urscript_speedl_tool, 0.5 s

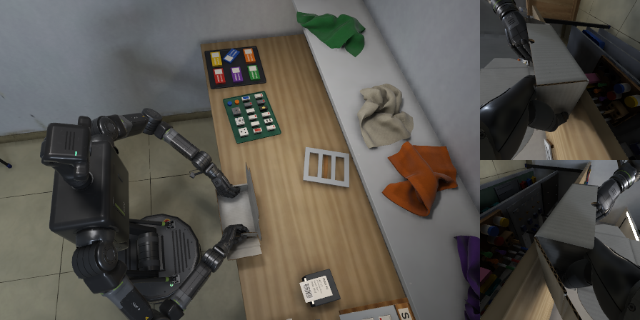R 65 1403 371, 81 56 16, -19 0 98, 0, tips 13 41 124, 21 54 125, 3 53 125, -13 52 121, -28 50 109. L 18 1409 587, 69 71 14, -20 0 98, 5, tips 15 -36 124, 21 -56 124, 5 -57 125, -13 -57 121, -28 -58 109. Base. Camera 2234, 3 88 47, 100 -3 0

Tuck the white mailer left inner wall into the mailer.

speedl(in_tool([0.000, 0.000, 0.001, 0.00, 0.00, 0.00]), a=5) # right
rq_move(255) # right
set_thumb([0.000, 0.000, 0.000]) # right
set_index([0.000, 0.000, 0.000]) # right
set_middle([0.000, 0.000, 0.000]) # right
set_ring([0.000, 0.000, 0.000]) # right
set_little([0.000, 0.000, 0.000]) # right
speedl(in_tool([0.013, 0.001, -0.015, 0.00, 0.14, 0.00]), a=5) # left
rq_move(255) # left
set_thumb([-0.003, 0.005, 0.002]) # left
set_index([0.000, 0.000, 0.000]) # left
set_middle([0.000, -0.002, 0.000]) # left
set_ring([0.000, 0.000, 0.000]) # left
set_little([0.000, 0.000, 0.000]) # left
set_base([0.000, 0.000, 0.000])
